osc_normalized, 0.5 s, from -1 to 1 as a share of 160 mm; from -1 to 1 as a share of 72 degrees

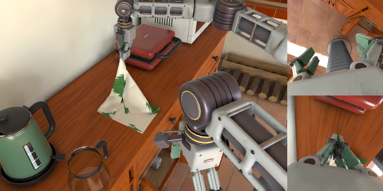R 513 -780 146, 3 -8 -100, -71 70 -8, 1. L 505 -56 244, 0 0 -100, 0 -100 0, 112. Camera 684 208 732, -20 -74 -64, -97 25 0

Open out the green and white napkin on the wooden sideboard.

[0.028, -0.281, -0.496, -0.023, 0.023, 0.308, 0.99, 0.000, 0.000, 0.000, 0.000, 0.000, 0.000, -1.00]
